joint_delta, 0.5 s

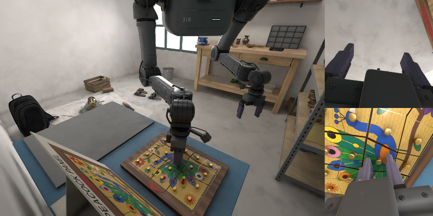R joints 5 1 -21 90 34 -94 99, 438 -159 41, 0 0 -100, -93 36 0, 29. L joints -40 -4 3 127 15 -87 -20, 200 276 52, 0 0 -100, 0 -100 0, 94. Torso joints 489. Base. Camera 845 -269 496, -86 10 -49, 12 99 0

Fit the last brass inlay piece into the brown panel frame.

R558555446606489344568540 L500500500500500499500500
